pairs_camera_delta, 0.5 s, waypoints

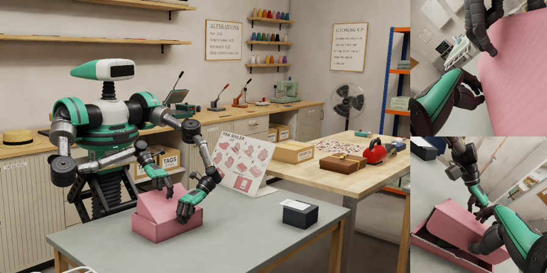R -173 242 1662, 12 99 7, 69 -3 -72, 61, tips 14 7 125, 24 84 126, 6 83 125, -10 40 66, -22 39 59. L -86 336 1593, -20 98 4, 69 11 71, 5, tips 15 -36 124, 24 -56 125, 6 -57 126, -10 -40 66, -22 -39 59. Base. Camera 726, 1 -98 -21

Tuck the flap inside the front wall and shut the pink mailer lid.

R: position x=+0 y=+12 z=+0 rotation rx=+1.2 ry=-0.3 rz=+1.4 grip=-17 thumb thumb_x=+1 thumb_y=+10 thumb_z=+0 index index_x=+0 index_y=+0 index_z=-1 middle middle_x=+0 middle_y=+0 middle_z=+0 ring ring_x=+0 ring_y=+0 ring_z=+0 little little_x=+0 little_y=+0 little_z=+0 | L: position x=-1 y=+0 z=+0 rotation rx=+0.0 ry=+0.1 rz=+0.1 grip=+1 thumb thumb_x=+0 thumb_y=+0 thumb_z=+0 index index_x=+0 index_y=-2 index_z=+0 middle middle_x=+0 middle_y=+0 middle_z=+0 ring ring_x=+0 ring_y=+0 ring_z=+0 little little_x=+0 little_y=+0 little_z=+0 | base forward=+0 left=+0 turn_left=+0.0
